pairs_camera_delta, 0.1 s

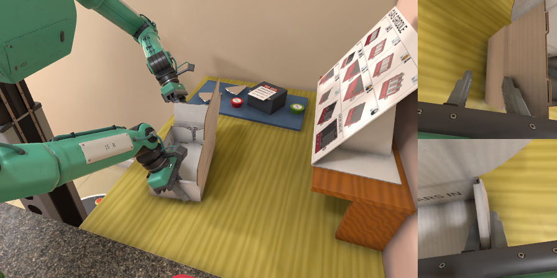R -65 154 771, 51 72 46, -17 61 -77, 9. L -74 -80 967, 47 89 1, -26 15 -95, 45. Base. Camera 617, 0 -79 -61

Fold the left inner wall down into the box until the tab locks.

R: position x=+0 y=+1 z=+1 rotation rx=-0.7 ry=-0.1 rz=-0.7 grip=-3 | L: position x=+7 y=+1 z=-20 rotation rx=-1.8 ry=-6.1 rz=+2.6 grip=+1 | base forward=+0 left=+0 turn_left=+0.0
